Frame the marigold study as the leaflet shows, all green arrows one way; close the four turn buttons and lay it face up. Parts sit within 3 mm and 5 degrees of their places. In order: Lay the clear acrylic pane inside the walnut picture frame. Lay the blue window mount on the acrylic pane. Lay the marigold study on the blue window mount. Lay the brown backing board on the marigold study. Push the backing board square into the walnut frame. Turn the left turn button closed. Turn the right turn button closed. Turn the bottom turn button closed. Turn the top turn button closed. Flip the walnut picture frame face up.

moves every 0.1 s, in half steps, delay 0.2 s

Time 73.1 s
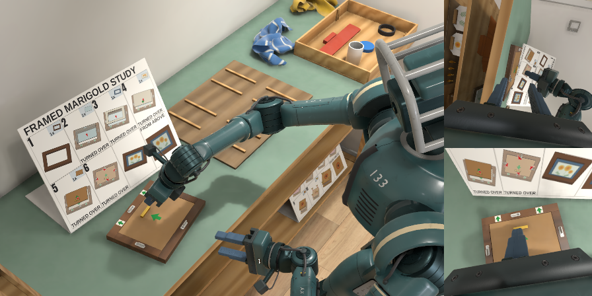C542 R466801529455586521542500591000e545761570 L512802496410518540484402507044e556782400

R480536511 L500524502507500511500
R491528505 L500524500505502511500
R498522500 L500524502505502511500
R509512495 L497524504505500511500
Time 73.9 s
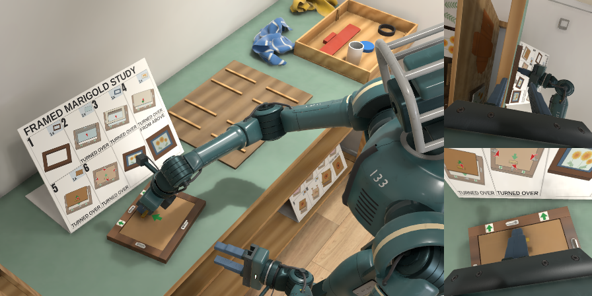C542 R463812532455586522543500590000e545765567 L511812497409501542499400500044e560788403

R560502472 L485506506
R558502472
R558502472 L498500502
R557502472e505504507
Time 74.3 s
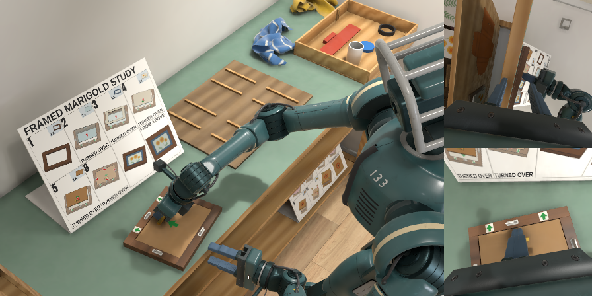C542 R475812526454586522543500590000e548768570 L507815499409501542499400500044e560789405

R552504475e501494508
R541504482e499494506
R526500489 L500500500500500500460
R508490497 L500500500500500500460
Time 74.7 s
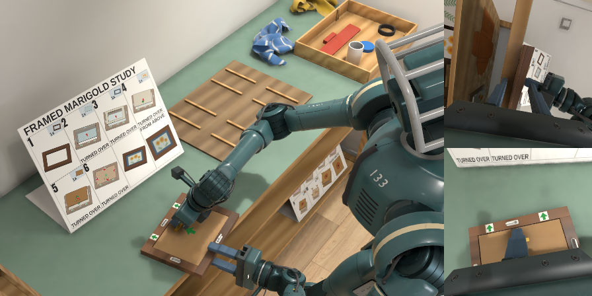C542 R485812521454586522543500590000e549768572 L507815499409501542499400500044e559789405

R496476501498500498524 L500500500500500500460
R498464502495500491500 L500500500500500500464
R508458499492500483500
R529448498487500474500
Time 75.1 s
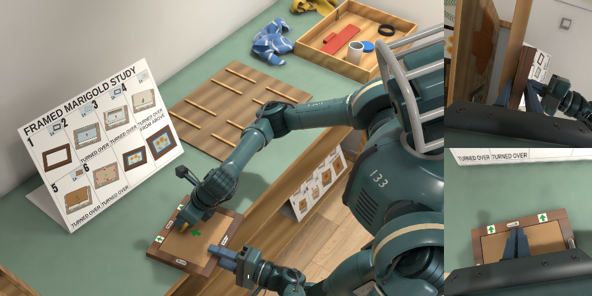C542 R487809520456587521543500590007e549767573 L507815499409501542499400500022e559789405

R547442497484500468500e490468513
R551458497488500470500e492466517 L500500500500500500500
R540474500491500479500e495468520
R526492500496500487500e498478514
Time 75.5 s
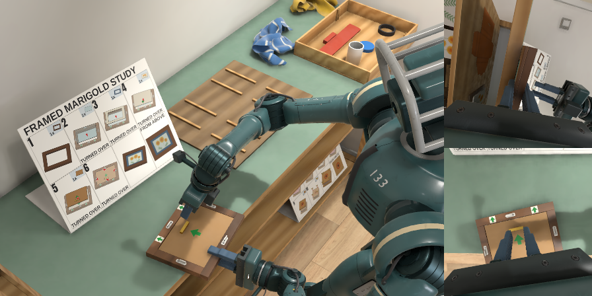C542 R494798519473596512543500590024e547763574 L507815499409501542499400500017e560789405

R512496500e499484510
R504500499498502498500
R502500500
hold
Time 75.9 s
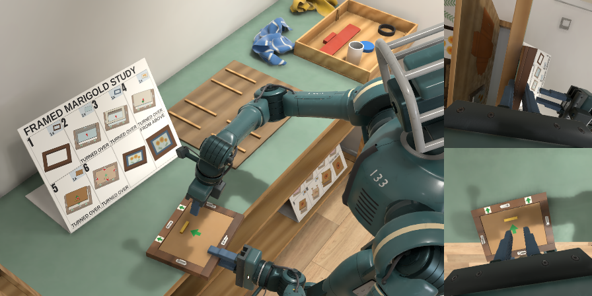C542 R499796519481598509543500590024e546757577 L507815499409500542499400500017e560789406

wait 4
L500498502
hold
hold
hold
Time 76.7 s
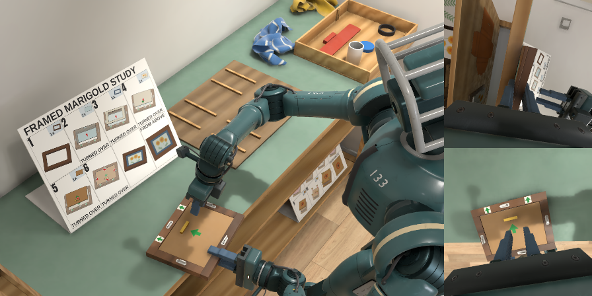C542 R499796519481598509544500590024e547757578 L507815499409501542499400500017e560789406

R509510521499498494500
R520524547496498487500
R528540571491500481500
R532552577489498478500
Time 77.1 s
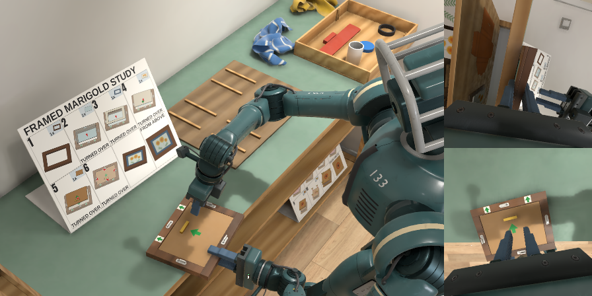C542 R500797521483598508543500590024e547757579 L507815499409501542499400500017e559789406

R527556564491498481500
R518552543494500485500
R509538519
R503524506500500498476
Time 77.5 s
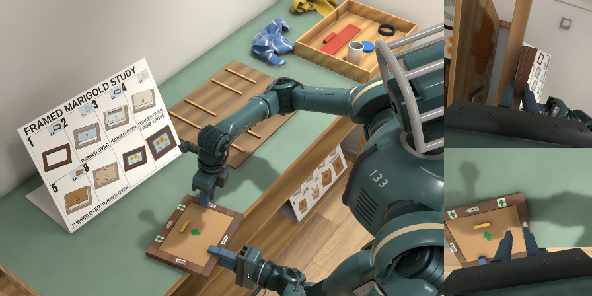C542 R506807535497600501542500591024e557761590 L507815500409501542499400500017e559789406

hold
R500504500
hold
hold
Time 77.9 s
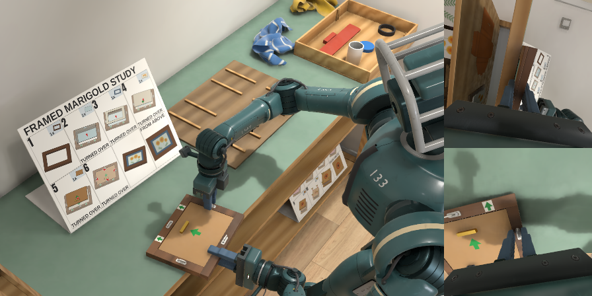C542 R507813538500600500542499591010e559762592 L507815499409501542499400500017e559789406

hold
R498500498500494500500
R499500496500472500500
R497500492498442502500
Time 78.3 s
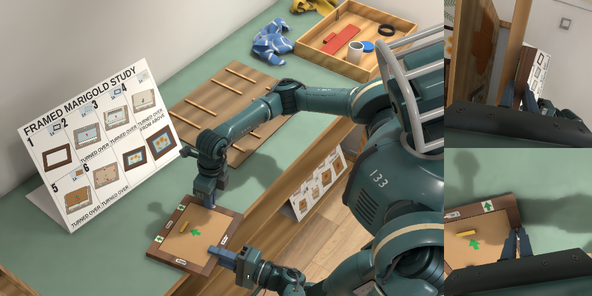C542 R507813538500600501542499591008e559762592 L507815499409501542499400500017e559789406

R500500488498414502500
R500500486498396500500
R502500484498384500500
R506500485498382500500
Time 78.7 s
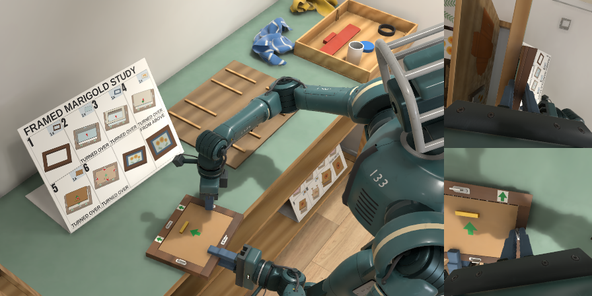C542 R507813537500600501496499600008e558761591 L507815499409501542499400500017e560789406

R508500487498386502500
R510500489498392500500
R507500491498424500500
R505500493498456500516
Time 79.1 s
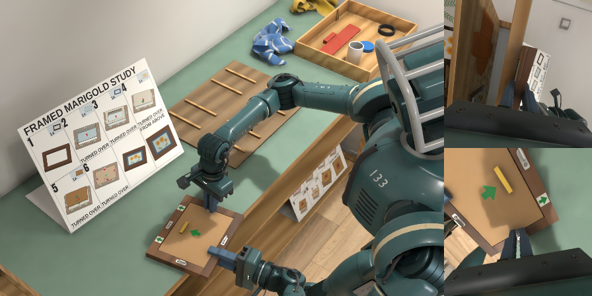C542 R508813534499600501422499563008e556758591 L507815499409500542500400500017e560789405

R503498494498482500500
L500500502
hold
R500498500
